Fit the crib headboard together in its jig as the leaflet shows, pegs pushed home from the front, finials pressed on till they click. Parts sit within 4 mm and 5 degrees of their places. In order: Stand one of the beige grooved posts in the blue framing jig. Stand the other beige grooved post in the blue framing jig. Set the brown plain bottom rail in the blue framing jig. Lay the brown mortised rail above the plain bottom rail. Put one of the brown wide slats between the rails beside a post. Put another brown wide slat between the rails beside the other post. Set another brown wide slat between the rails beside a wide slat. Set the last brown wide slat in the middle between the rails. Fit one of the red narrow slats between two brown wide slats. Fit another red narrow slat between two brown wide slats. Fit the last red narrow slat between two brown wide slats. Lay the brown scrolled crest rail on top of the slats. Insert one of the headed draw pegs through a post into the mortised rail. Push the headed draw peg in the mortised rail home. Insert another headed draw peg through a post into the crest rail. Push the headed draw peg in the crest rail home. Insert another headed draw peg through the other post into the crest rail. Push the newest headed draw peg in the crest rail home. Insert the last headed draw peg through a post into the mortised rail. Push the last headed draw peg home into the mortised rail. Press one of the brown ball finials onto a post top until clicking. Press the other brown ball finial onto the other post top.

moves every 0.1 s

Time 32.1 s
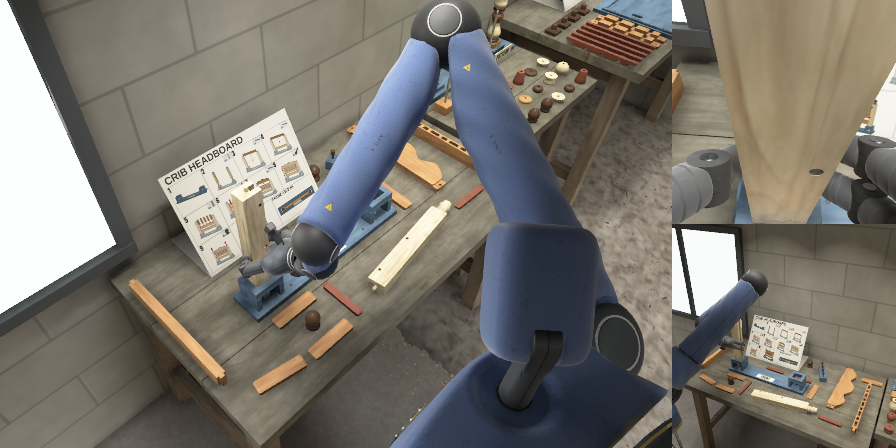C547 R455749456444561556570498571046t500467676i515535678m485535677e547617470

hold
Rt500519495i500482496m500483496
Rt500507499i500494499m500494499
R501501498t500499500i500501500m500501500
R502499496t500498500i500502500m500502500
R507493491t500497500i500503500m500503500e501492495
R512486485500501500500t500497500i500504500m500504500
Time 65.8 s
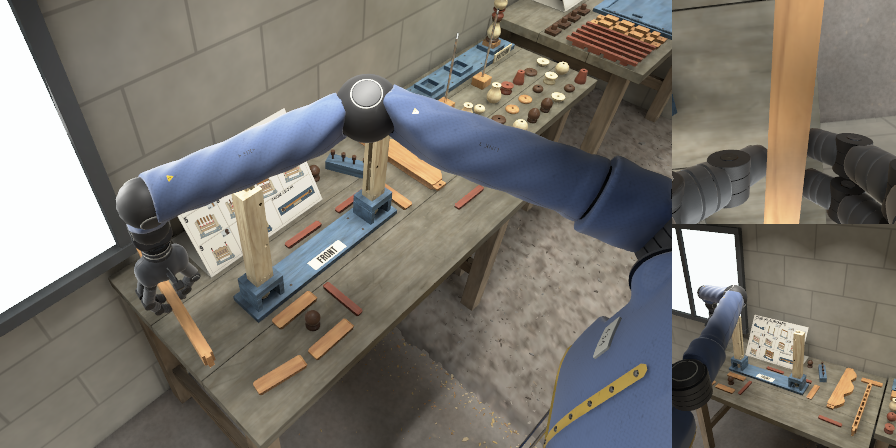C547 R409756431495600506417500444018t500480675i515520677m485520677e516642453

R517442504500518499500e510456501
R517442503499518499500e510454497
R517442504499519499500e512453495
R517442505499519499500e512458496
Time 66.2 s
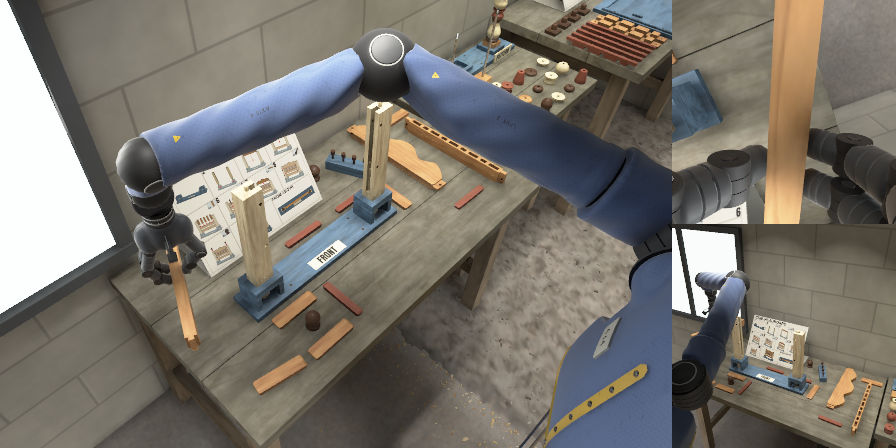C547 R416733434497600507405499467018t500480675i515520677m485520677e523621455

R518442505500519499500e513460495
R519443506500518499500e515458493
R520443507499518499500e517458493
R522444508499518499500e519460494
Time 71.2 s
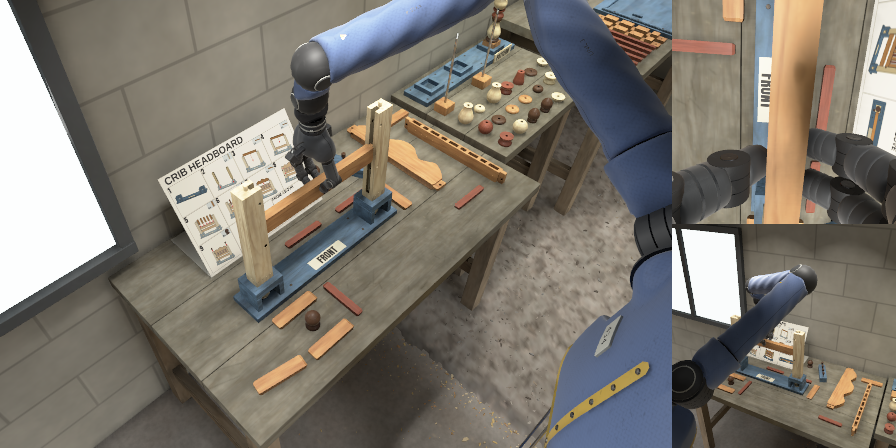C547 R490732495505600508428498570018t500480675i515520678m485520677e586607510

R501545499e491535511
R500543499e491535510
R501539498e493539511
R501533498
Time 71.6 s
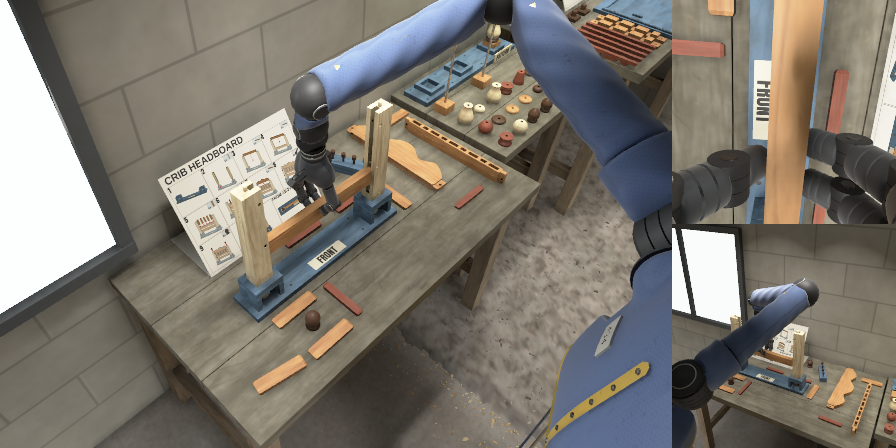C547 R490751495505600508428498570018t500480675i515520678m485520677e583621514

R501523499
R500515499
R500510498
R500508498
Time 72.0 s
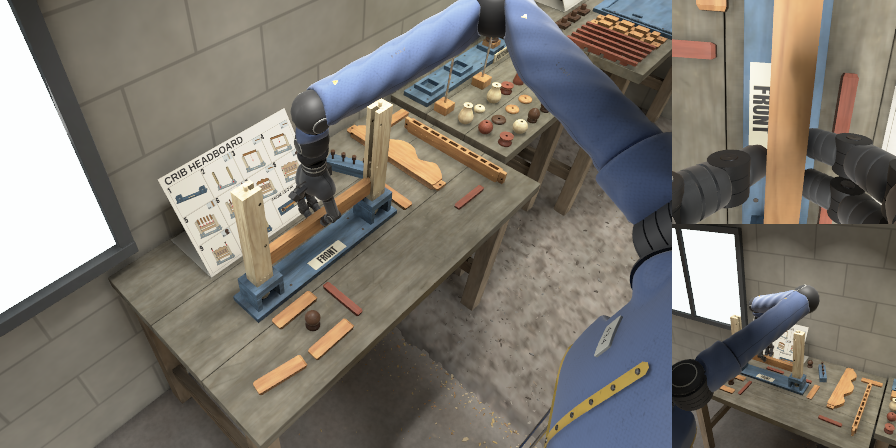C547 R490759495505600507428498570018t500480675i515520678m485520677e582627516

R500504499
hold
R501499499501500500500
hold
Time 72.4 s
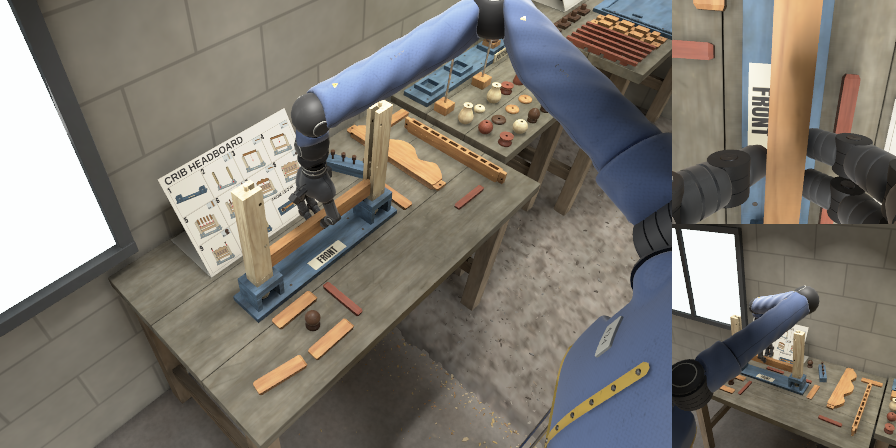C547 R490761495504600508428498570018t500480675i515520678m485520677e581628516

hold
Rt500518493i500483494m500484494
Rt500506498i500494498m500494498
R500498499t500499500i500501500m500501500
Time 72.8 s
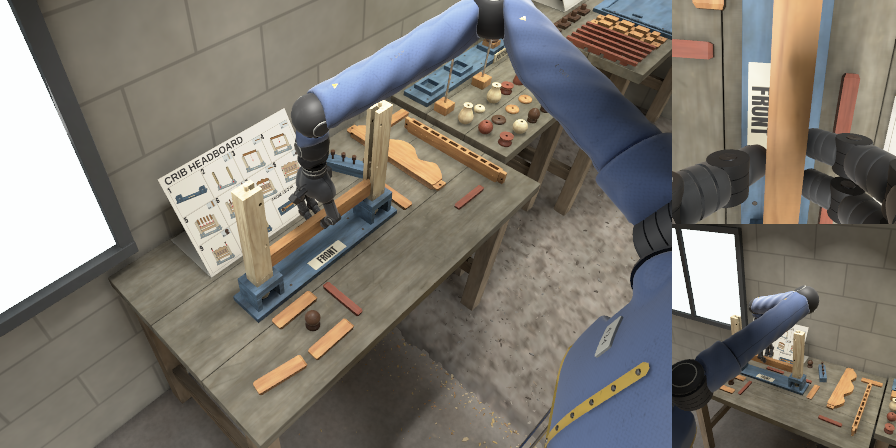C547 R490761495504600508428498570019t500479676i515520678m485520677e581628516

R500496498t500498500i500502500m500502500
R500486497t500497500i500503500m500503500
R500475498500499500500t500497500i500504500m500504500
R500471504500495500500t500493500i500507500m500506500e506486499
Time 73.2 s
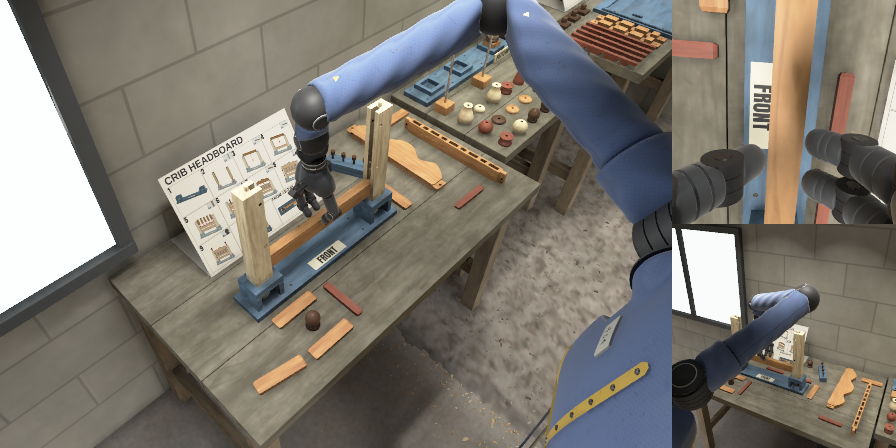C547 R490754495504600508427498569027t500475676i515525678m485524677e582626515

R501476513500491500500e507487499
R501485526499485500500m500504500e510493502
R503494538499479499500e512499505
R504497548499474500500
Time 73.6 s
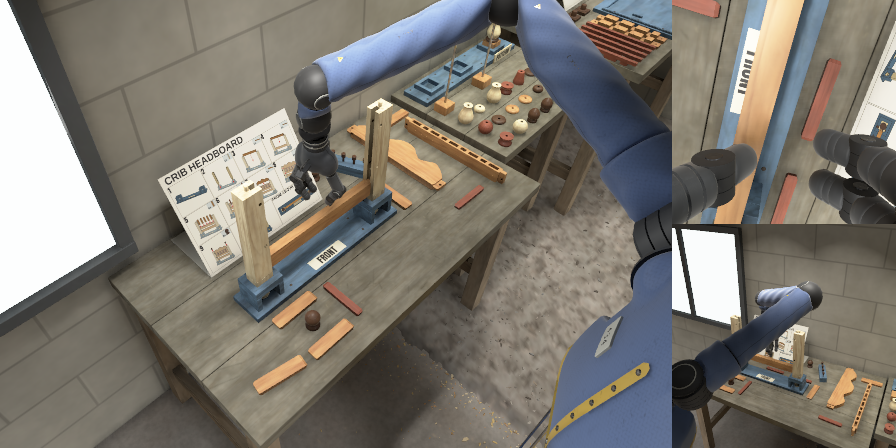C547 R490749508503600507413499549037t500470676i515529678m485529678e587621516

R504498551500471500500e517513511
R505498553500470500500
R505498553500470500500
R504497553500470500500e509513507
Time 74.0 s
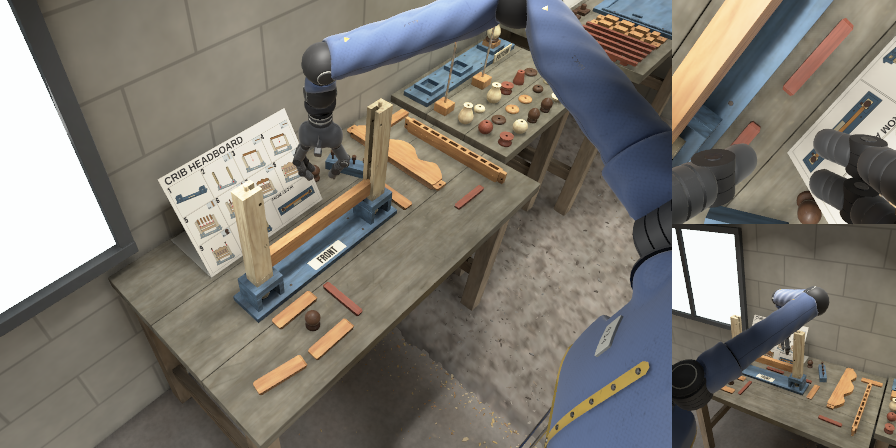C547 R491749530500600506400499508037t500470676i515530678m485529678e594625520

R504497552500470500500e506514506
R504498550500472500500e504517506
R504497545500475500500e501515504
R504498534500480500500e497512502
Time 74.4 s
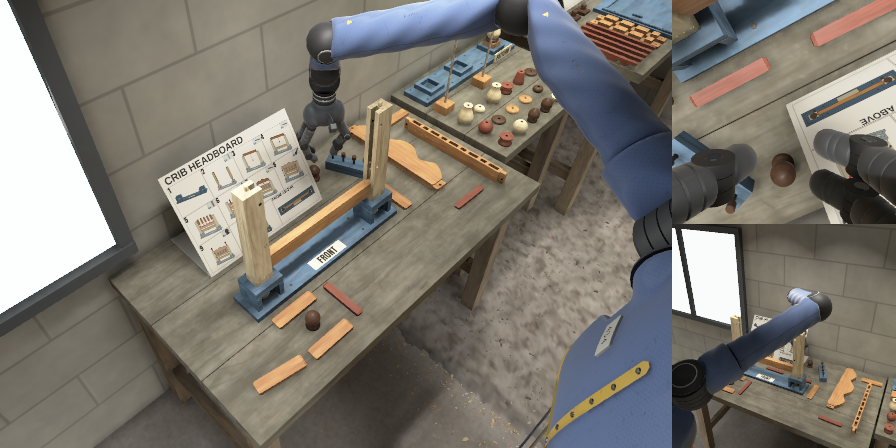C547 R492749551498600504405499470037t500470676i515530678m485529678e597630523

R502497523501485500500
R501497511
R501497503501498500500
hold
hold
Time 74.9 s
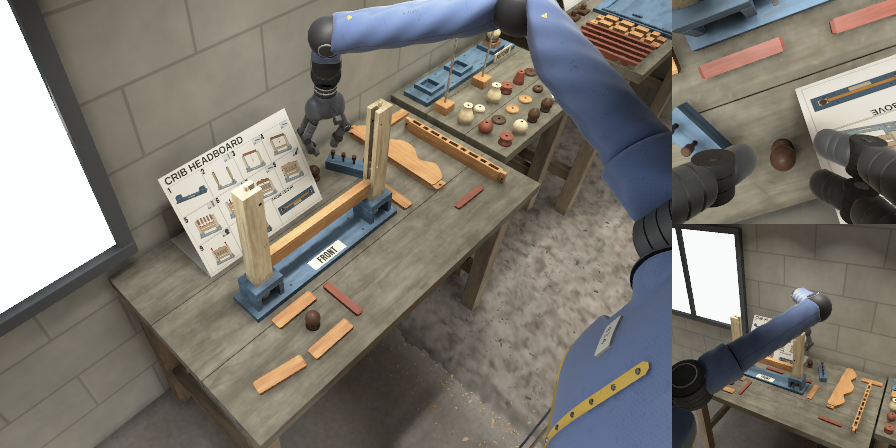C547 R493749556498600504408499461037t500470676i515530678m485529678e597631523

R500499498 B500501499
B502505493
B507511480
B512519465
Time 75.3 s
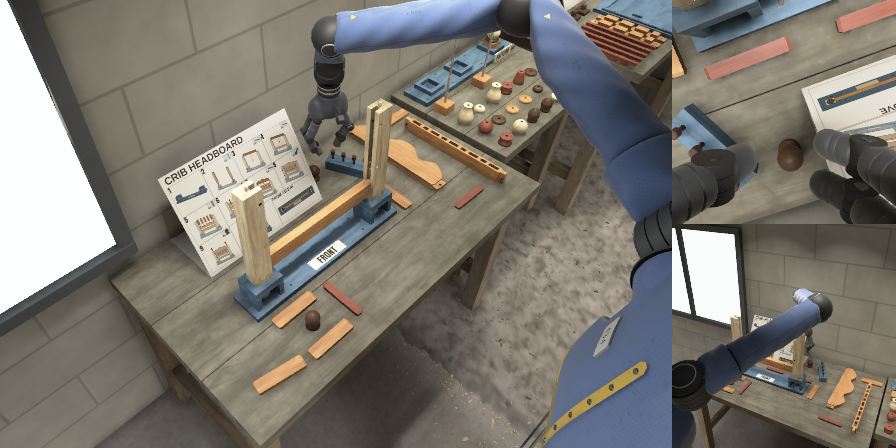C547 R497749558498600505407500463037t500470676i515530678m485529678e599631522

B516527452
B520534440
B524538432
B526541427
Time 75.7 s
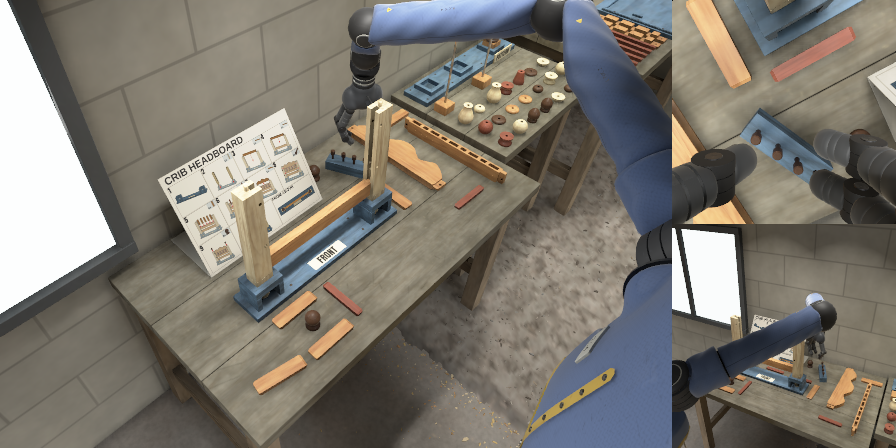C547 R522749569499600505402500479037t500470676i515530678m485529678e618630517

B526542424
B526541424
B525539428
B522535437
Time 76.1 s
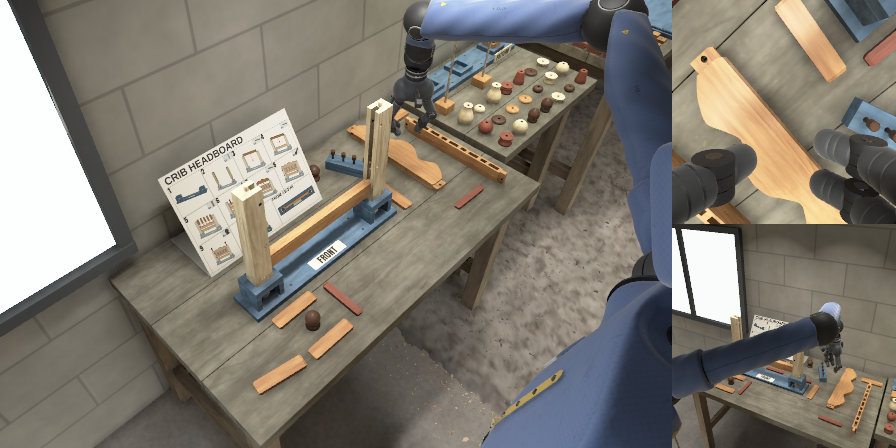C547 R554749576499600505400499498037t500470676i515530678m485529678e640631506

B518530446
B513523459
B509515474
B504506488
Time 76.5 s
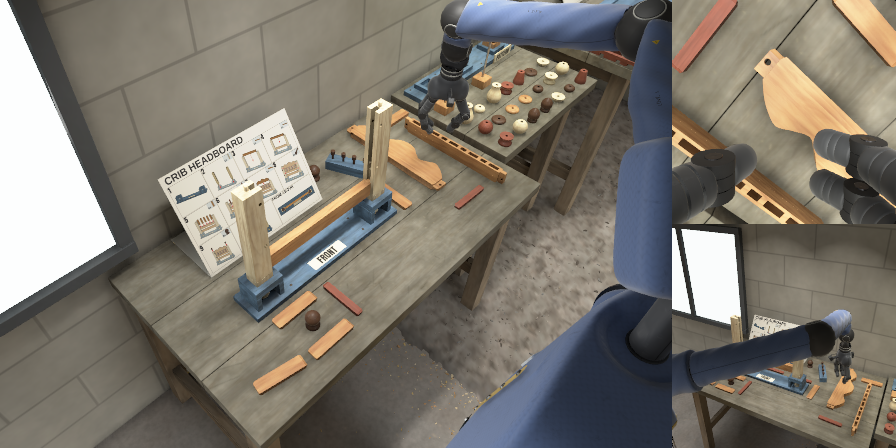C547 R579749578500600505401499513037t500470676i515530678m485529678e653631497

hold
hold
hold
hold
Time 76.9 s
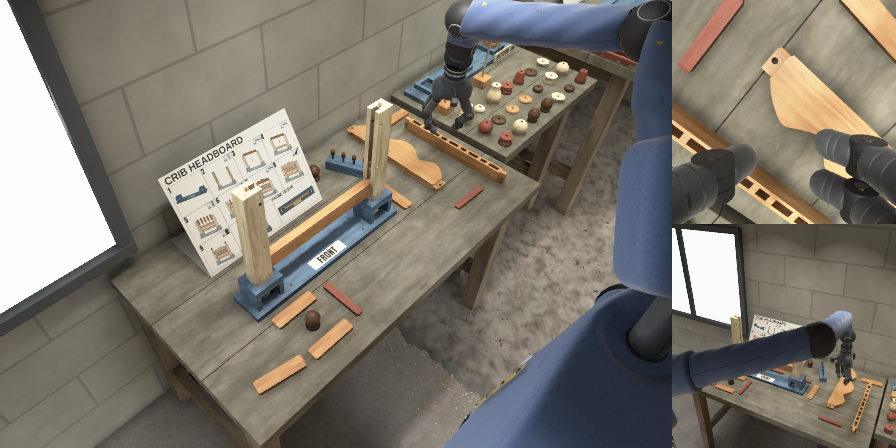C547 R581749578500600505401499514037t500470676i515530678m485529678e653631497

hold
hold
hold
R503500501500495500500
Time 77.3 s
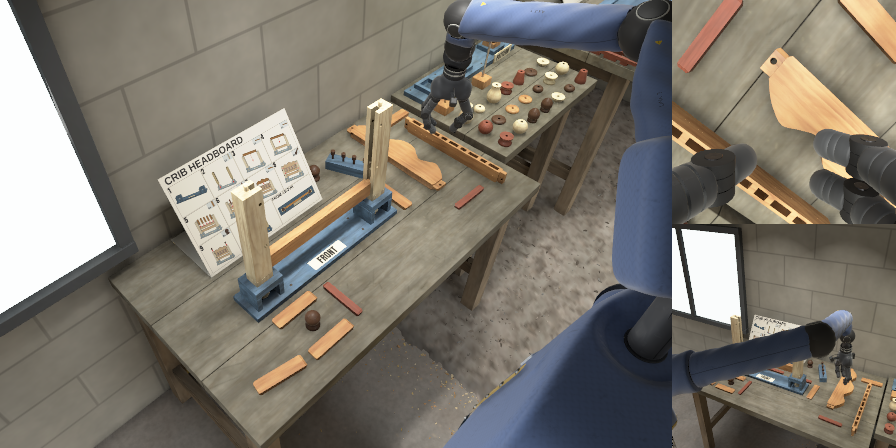C547 R580749578500600505401500514037t500470676i515530678m485529678e653631497

R506503505501488500500
R510506509501482500500e502515503
R513509511501477500500e504518503
R516514515501474500500e503523504
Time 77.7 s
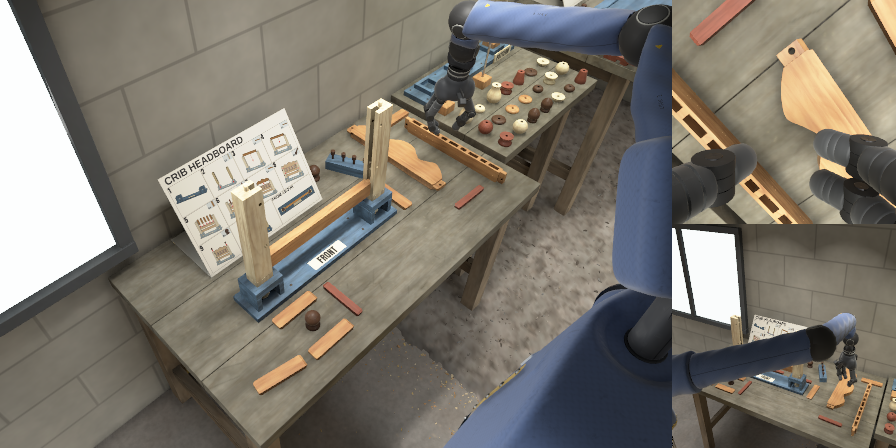C547 R584752582499600505401499490037t500470676i515530678m485529678e655634497

R517517519502472500500e501523504
R520524525502472500500e495529506
R520530529502473500500e489532507
R520534531502475500500e483536508
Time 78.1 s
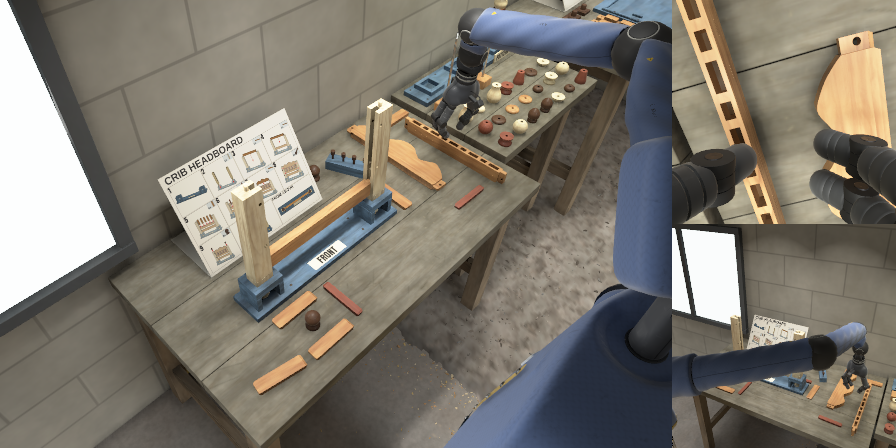C547 R591763593496600506413499452037t500470676i515530678m485529678e654644499

R518533530502478500500e477534508
R515526525502483500500
R509517517502488500500
R505507507502493500500
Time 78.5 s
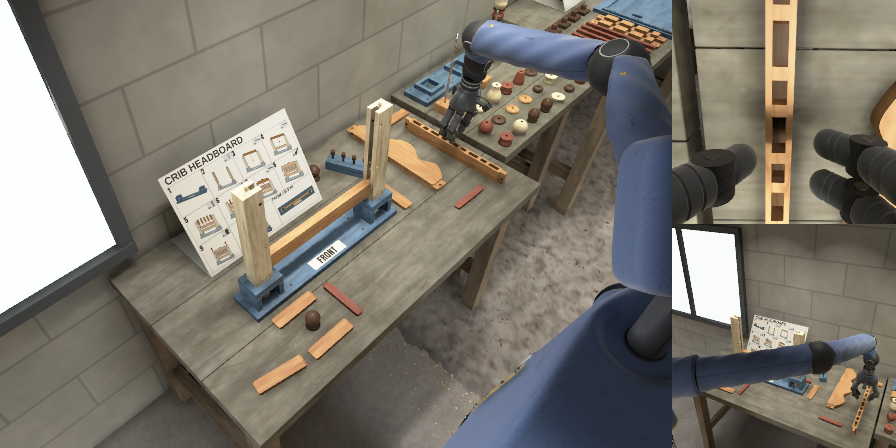C547 R598775604494600505428500431037t500470676i515530678m485529678e646654502

R501500501
hold
hold
R500509498
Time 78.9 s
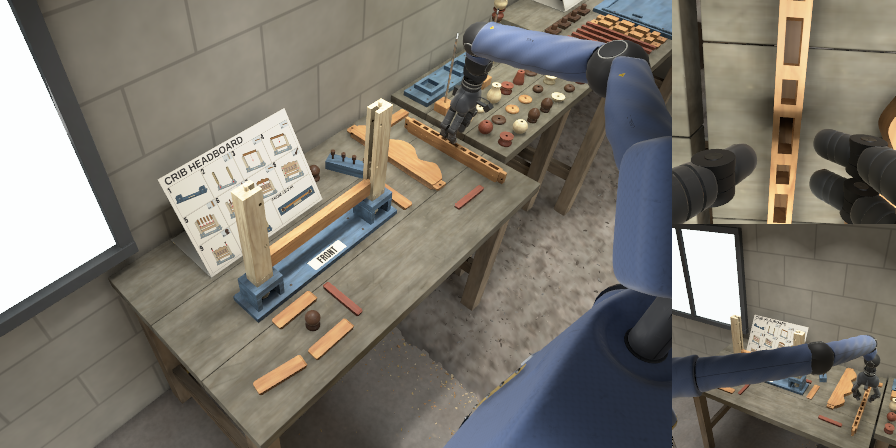C547 R598775604494600506430500429037t500470676i515530678m485529678e646654502

R500521498
R500527497
R499524498
R500518498500501500500
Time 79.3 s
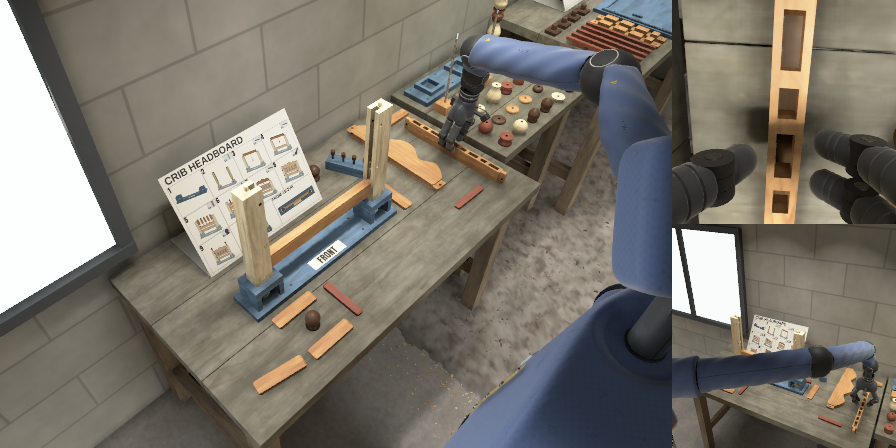C547 R598786604494600506429500429037t500470676i515530678m485529678e644660502

R500512498
R501505497500500500500
R501500498
hold
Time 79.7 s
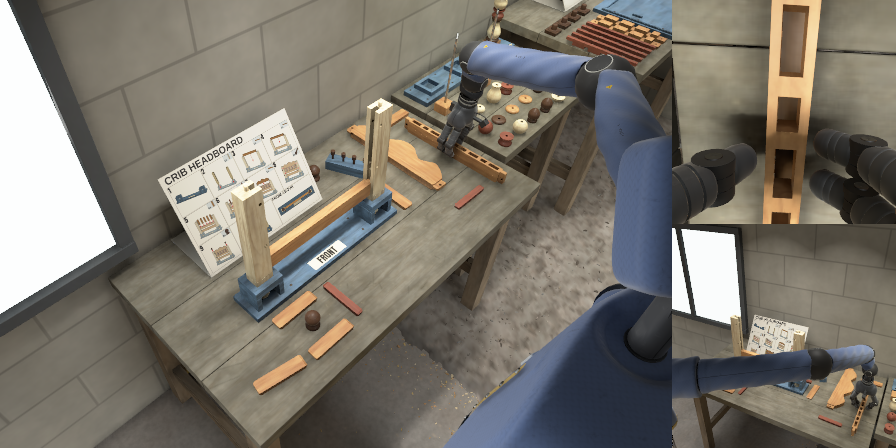C547 R598789604494600506429500429037t500470676i515530678m485529678e643663502

hold
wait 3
R501497498
hold
hold
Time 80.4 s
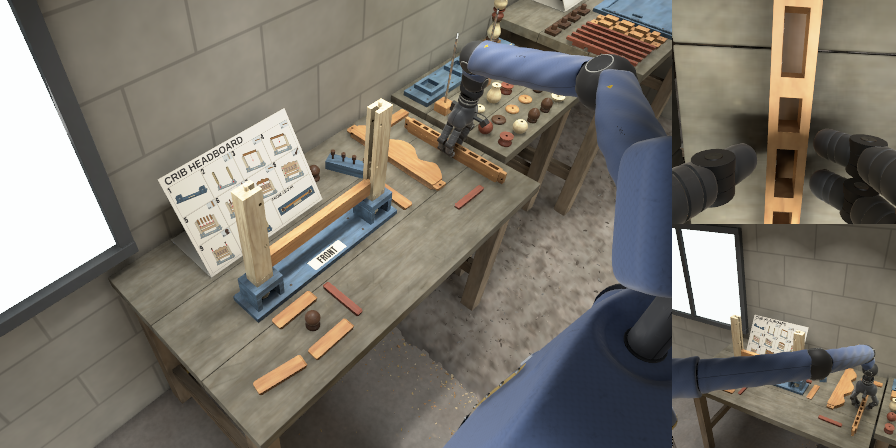C547 R598789604494600506429500429037t500470676i515530678m485529678e644662502

hold
Rt500507500i500492500m500493500
R500498499t500511500i500488500m500489500
Rt500511500i500488500m500489500
Rt500501500i500498500m500499500
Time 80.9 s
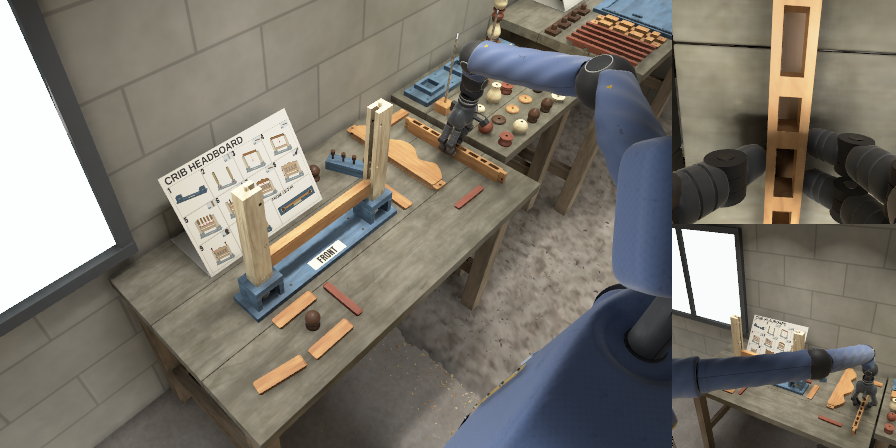C547 R598789604494600506429500429021t500478676i515521678m485521678e643663502

Rt500508497i500494497m500495498
Rt500519491i500486493m500487494
Rt500525488i500481492m500482492
Rt500523489
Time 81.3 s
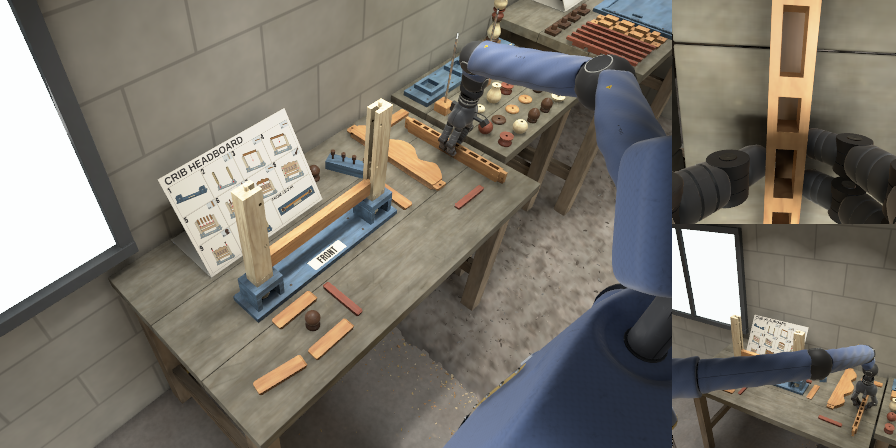C547 R598789604494600506429500429018t500479675i515520677m485520677e643663502

R500492498t500524489i500480492m500481493
R500482498
R499471497
R498465496500499500500
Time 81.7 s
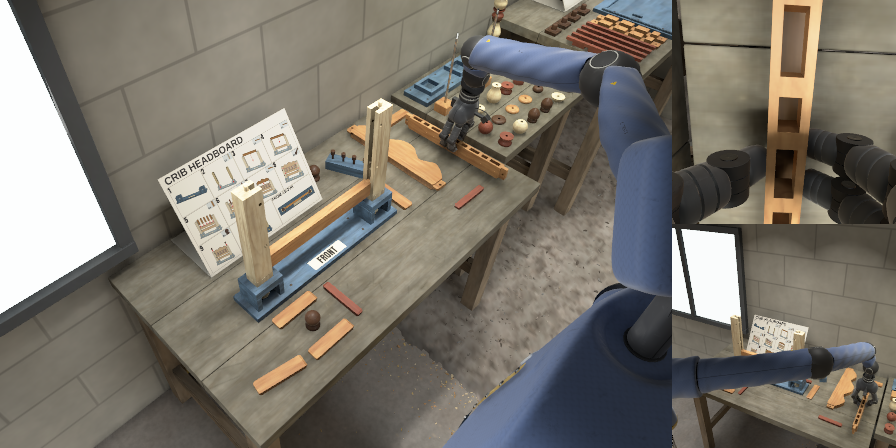C547 R598784604494600506429500429018t500480675i515520677m485520677e645659502

R493461492500495500500
R485459485499491500500
R478456478499487499500
R474455474500484499500
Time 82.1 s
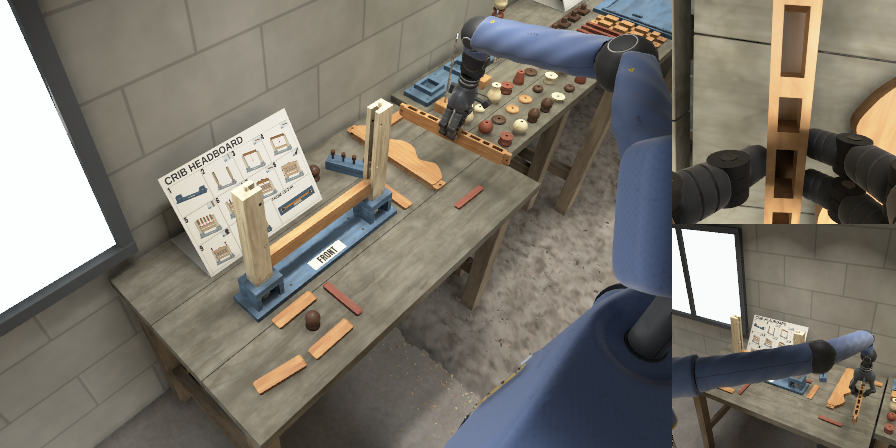C547 R593768599494600505438500422018t500480675i515520677m485520677e650649501

R472456472500483499500
R471456471499482500500
R470456471499482500500
R470456472499482500500e491473497
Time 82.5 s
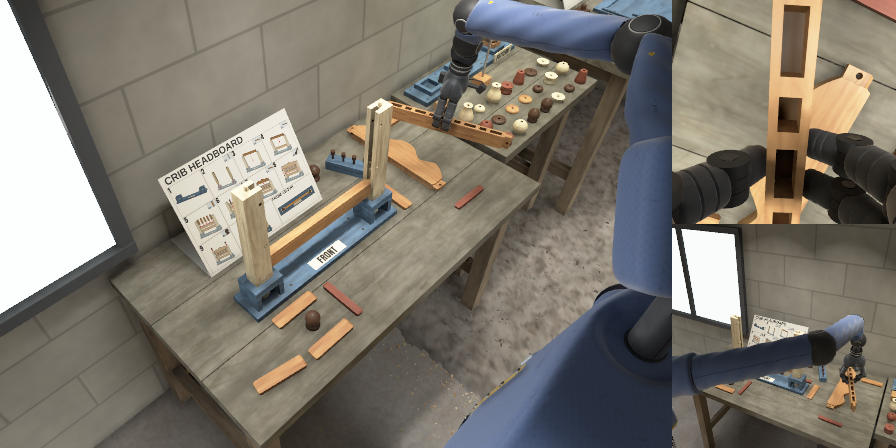C547 R582750587493600504459501409018t500480675i515520677m485520677e653638498

R470456472499483499500
R469455472499483499500
R469456472499484499500
R469456473499486500500
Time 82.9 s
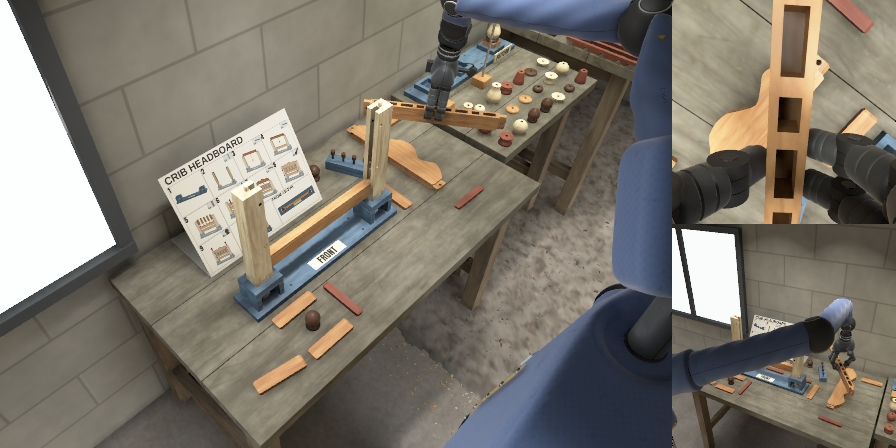C547 R570733576494600502482501402018t500480675i515520677m485520677e651626496

R468457473499487500500
R467456474499488500500
R466457475499490500500e475475496
R465458476499492499500e472466491
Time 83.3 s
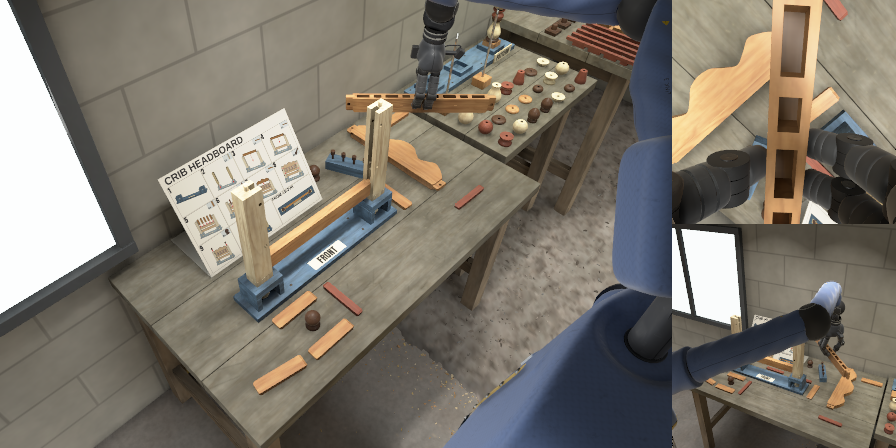C547 R556716566493600500499500400018t500480675i515520677m485520677e645616494

R464457476500493499500e470467491
R464457477500495500500e472474492
R464458478499496500500e470473490
R463459478e466470488
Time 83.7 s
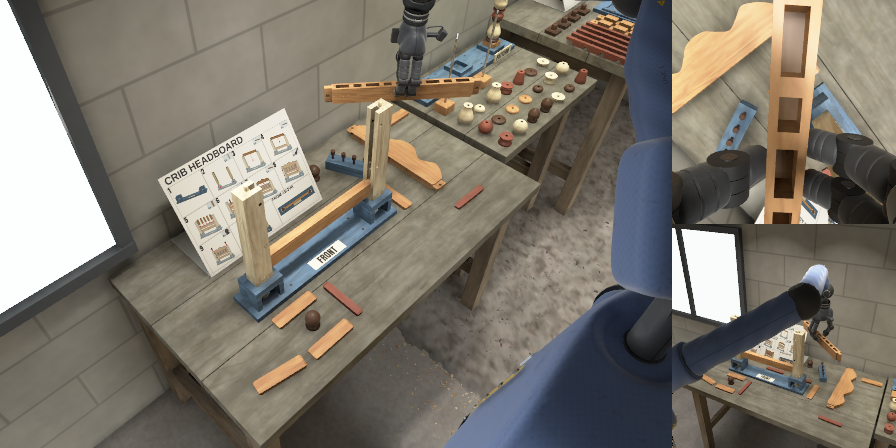C547 R542699556494600500507500400018t500480675i515520677m485520677e634602489

R462460477500498500500e467473488
R461462475500497500500e469479489
R461466472500495500500e468475485
R461470468500493501500e470474484
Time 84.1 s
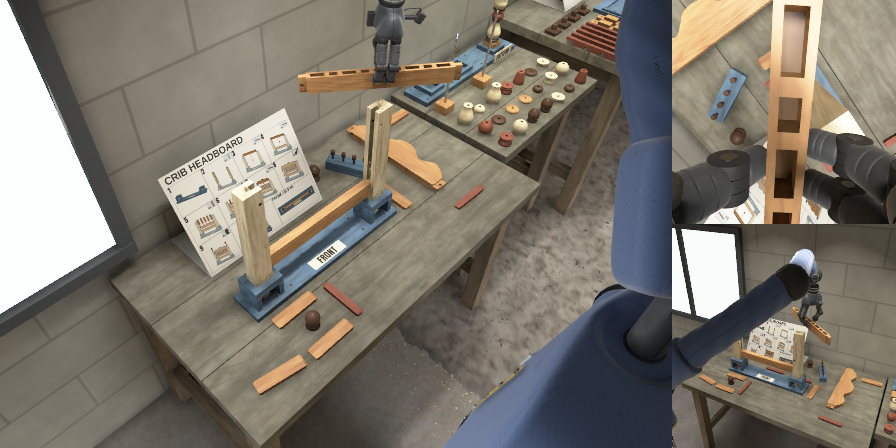C547 R526684546494600499512500401018t500480675i515520677m485520677e622590483

R462475463500491501500
R463480459500488501500
R465489456499485500500
R467496454499482500500
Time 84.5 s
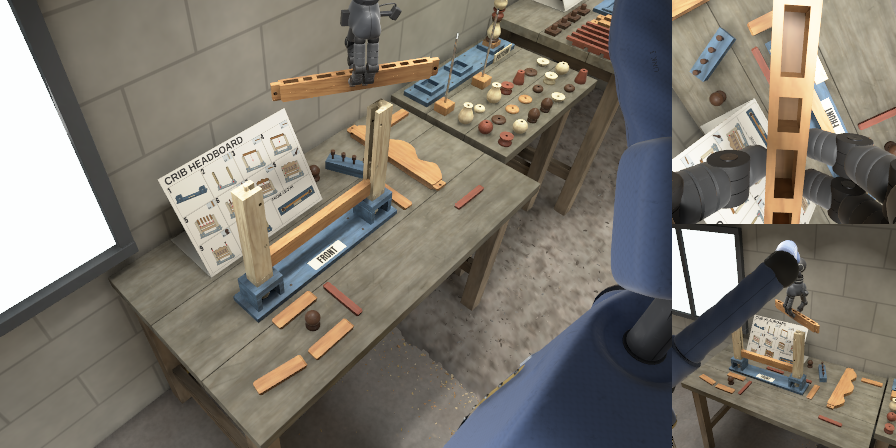C547 R511677530494600498528500404018t500480675i515520677m485520677e614582477

R470501453499481501500e487496496
R473504453500481501500e490496496
R475506453500480501500e489498497
R476507454499480501500e487500498
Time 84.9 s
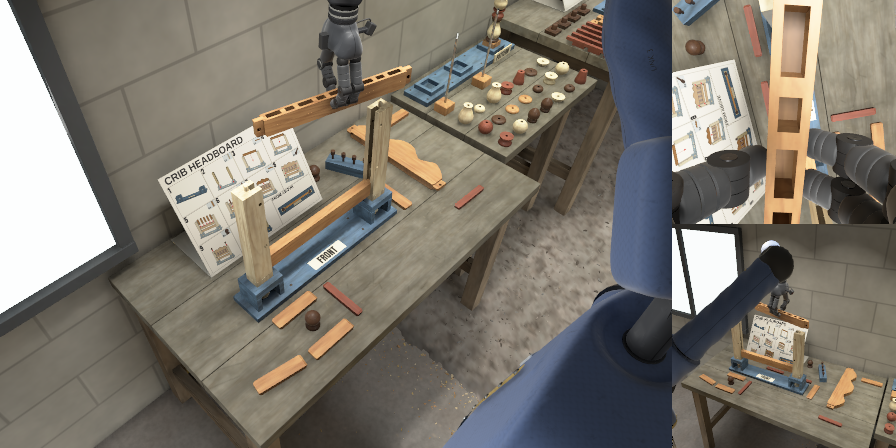C547 R499679511494600497554500416018t500480675i515520677m485520677e609580475

R478508458499482501500e488502499
R481510465499486501500e489503501
R487513476499490501500e492510506
R494516488e496517512
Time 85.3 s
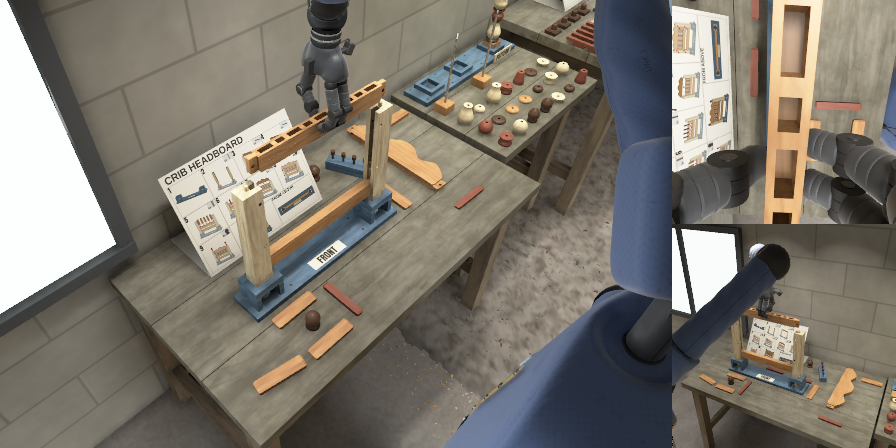C547 R492684496494600494571500429018t500480675i515520677m485520677e605580475

R499514497
R501507499
hold
hold
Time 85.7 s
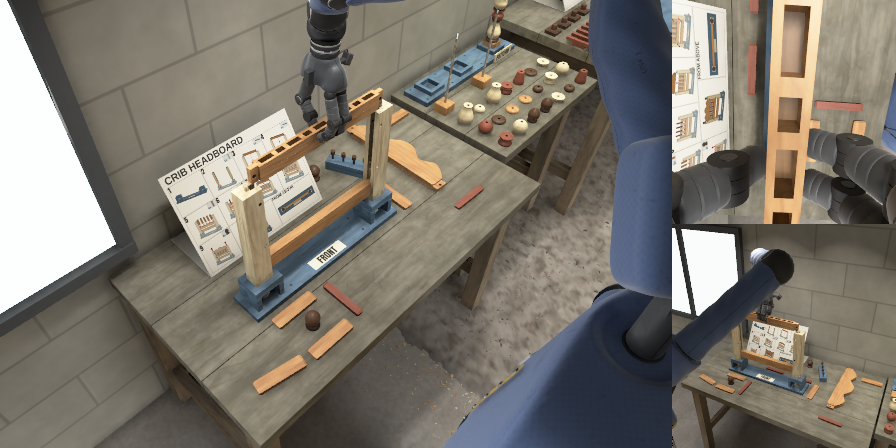C547 R492689496494600494571500430018t500480675i515520677m485520677e605584477

hold
R498502499499500499500
R497507500498500498500
R497510500
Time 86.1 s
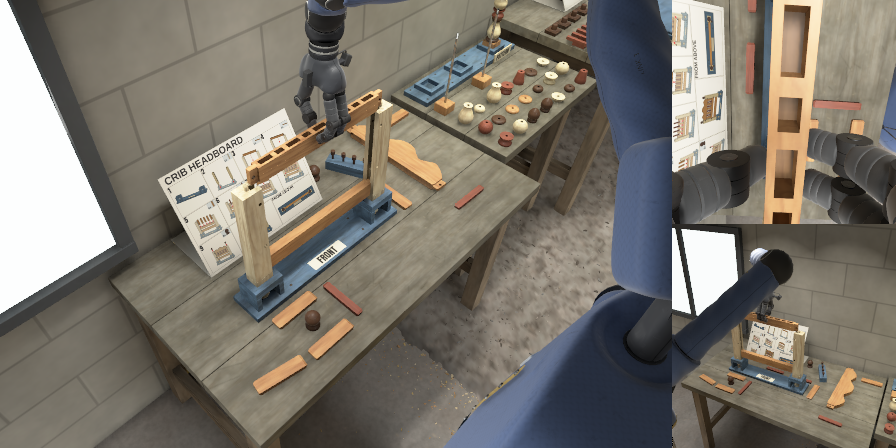C547 R491690496495600492571498430018t500480675i515520677m485520677e603585477

R498510499
R500509499
R501510498
R500514498
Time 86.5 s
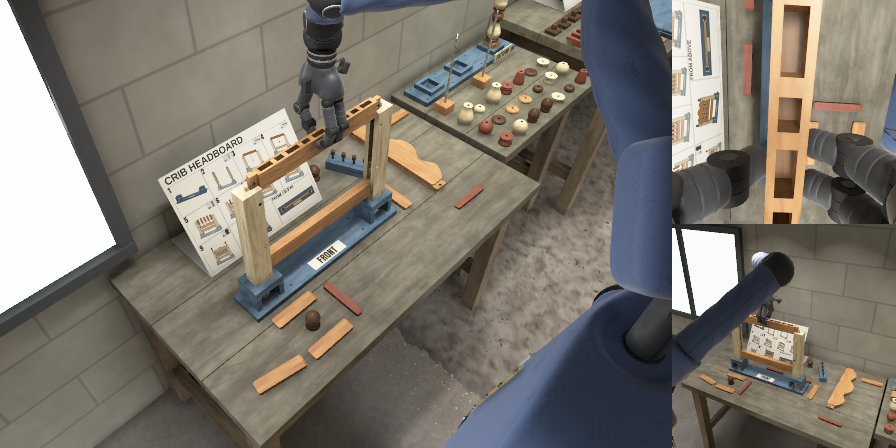C547 R491695496495600492571497430018t500480675i515520677m485520677e602587479

R500520498
R499529499
R499537499e494521511
R500542499e494523512
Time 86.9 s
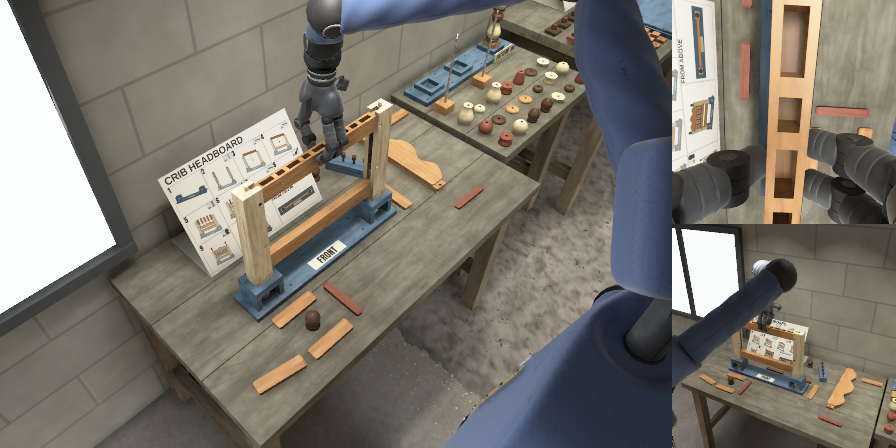C547 R491707496496600492571497430018t500480675i515520677m485520677e601594483

R500544498e494525512
R500544498
R500544498
R500539499
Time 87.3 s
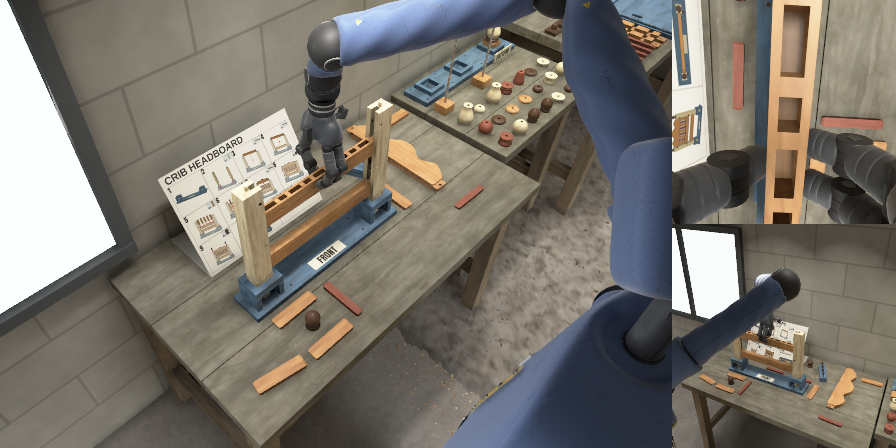C547 R491727496496600492571497430018t500480675i515520677m485520677e598604487

R500534499
R500523499
R500516498
R500510498
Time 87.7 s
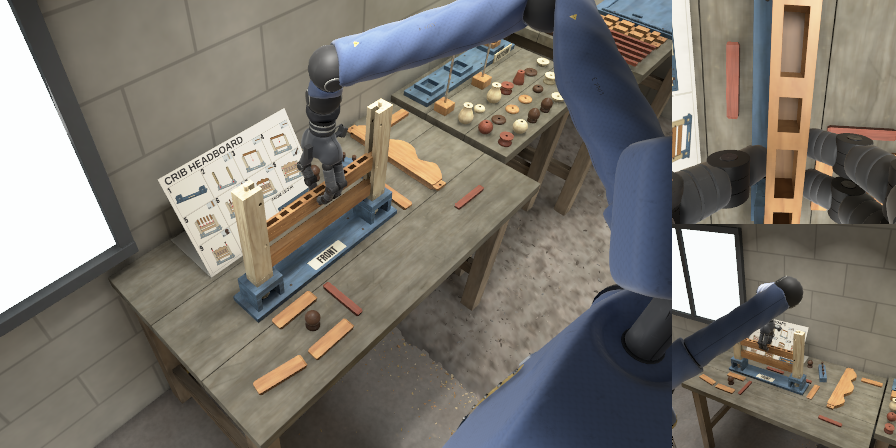C547 R491738496496600492571497430018t500480675i515520677m485520677e597611490

R500509498e496506502
R500504499
hold
hold
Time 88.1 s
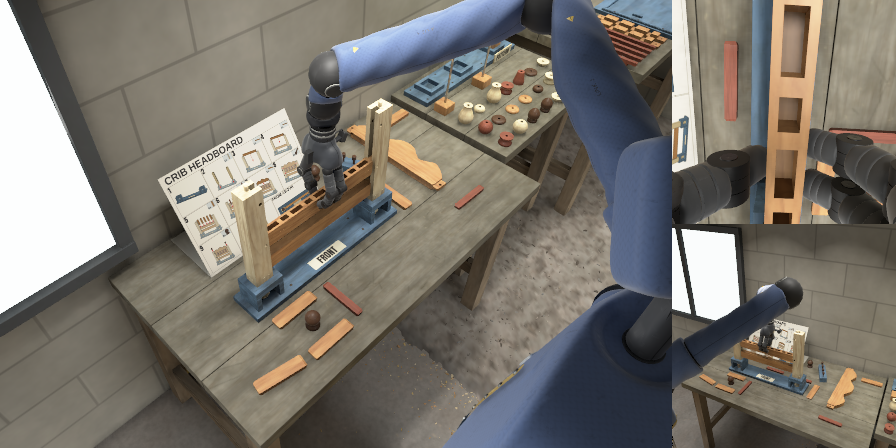C547 R491741496495600492571498430018t500480675i515520677m485520677e596612490

Rt500518493i500485495m500485495
Rt500506498i500495499m500495499
Rt500499500i500501500m500501500
R500496499t500498500i500502500m500502500
R500487500t500497500i500503500m500503500
R501477499t500497500i500504500m500504500
